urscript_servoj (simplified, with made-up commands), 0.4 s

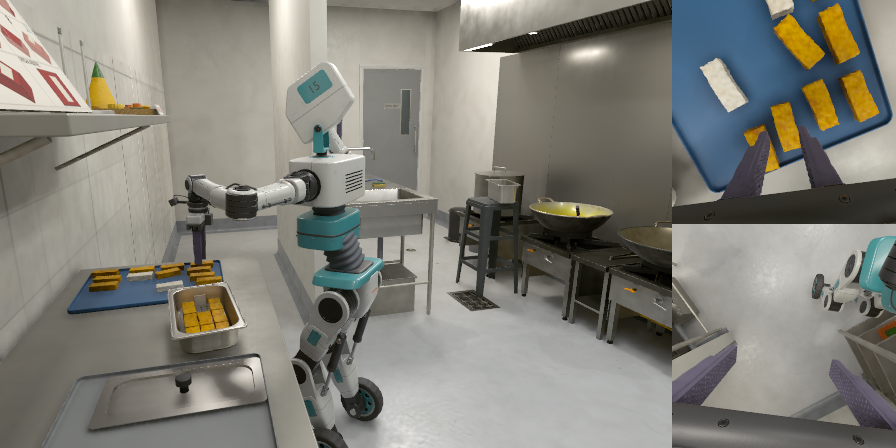R joints 153 -17 89 90 28 105 97, 233 -451 423, 0 0 -100, 0 100 0, 128. L joints 88 94 -83 124 -88 92 56, 330 422 82, 5 0 -100, 45 -89 3, 40. Torso joints 351. Base. Camera -719 1566 555, 41 -88 -23, -91 -42 -1
right: servoj([2.6692, -0.2937, 1.5590, 1.5659, 0.4885, 1.8405, 1.6992])
right: rq_move(0)
left: servoj([1.5322, 1.6467, -1.4435, 2.1563, -1.5398, 1.5973, 0.9813])
left: rq_move(175)
set_torso([0.351])
set_base([0.000, 0.000, 0.0000])

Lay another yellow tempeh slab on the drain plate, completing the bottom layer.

right: servoj([2.6700, -0.2940, 1.5586, 1.5664, 0.4877, 1.8408, 1.6986])
left: servoj([1.5166, 1.3978, -1.4308, 2.0424, -1.5460, 1.6422, 1.3889])
set_base([0.000, 0.000, 0.0004])
